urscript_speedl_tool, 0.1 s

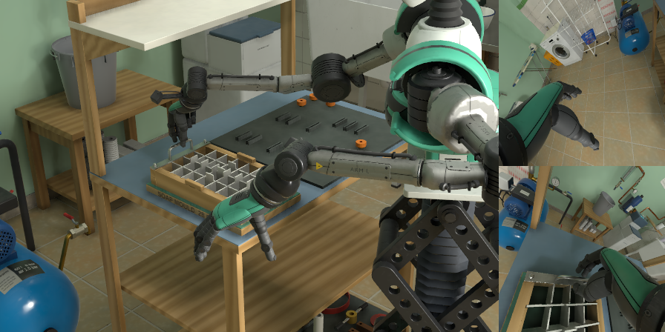R -212 913 1895, -1 100 -2, -43 1 90, 20, tips 15 30 125, 24 65 125, 6 64 125, -10 41 66, -22 40 59. L -43 764 1135, 0 100 0, 98 0 -22, 96, tips 15 12 123, 21 -106 124, 4 -106 125, -13 -107 122, -28 -104 102. Base. Camera 1833, -1 47 88, 100 3 0

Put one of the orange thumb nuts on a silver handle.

speedl(in_tool([-0.098, 0.033, -0.081, -0.01, 0.01, 0.04]), a=5) # right
rq_move(202) # right
set_thumb([0.000, 0.000, 0.000]) # right
set_index([0.000, 0.000, 0.000]) # right
set_middle([0.000, 0.000, 0.000]) # right
set_ring([0.000, 0.000, 0.000]) # right
set_little([0.000, 0.000, 0.000]) # right
speedl(in_tool([0.000, 0.000, 0.000, 0.00, 0.00, 0.00]), a=5) # left
rq_move(0) # left
set_thumb([0.000, 0.000, 0.000]) # left
set_index([0.000, 0.000, 0.000]) # left
set_middle([0.000, 0.000, 0.000]) # left
set_ring([0.000, 0.000, 0.000]) # left
set_little([0.000, 0.000, 0.000]) # left
set_base([0.000, 0.000, 0.00])
